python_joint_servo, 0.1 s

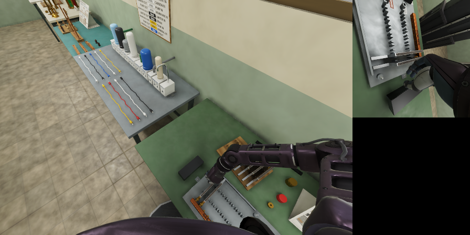R joints 61 50 -117 104 83 -39 -121, 309 -155 100, 38 21 -90, -91 29 -31, 16, tips 13 25 104, 20 53 105, 5 53 105, -9 34 55, -18 32 50. Torso joints 901. Base. Camera 124 2 793, 59 4 -81, 6 -100 0
arm.servo_j([1.064, 0.870, -2.046, 1.811, 1.457, -0.689, -2.110])
arm.gripper.move(0.016)
arm.move_thumb(0.013, 0.025, 0.104)
arm.move_index(0.020, 0.053, 0.105)
arm.move_middle(0.005, 0.053, 0.105)
arm.move_ring(-0.009, 0.034, 0.055)
arm.move_little(-0.018, 0.032, 0.050)
torso.move(0.901)
base.move(0.000, 0.000, 0.000)

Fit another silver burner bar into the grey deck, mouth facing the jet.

arm.servo_j([0.946, 0.958, -1.971, 1.791, 1.373, -0.432, -1.910])
arm.gripper.move(0.015)
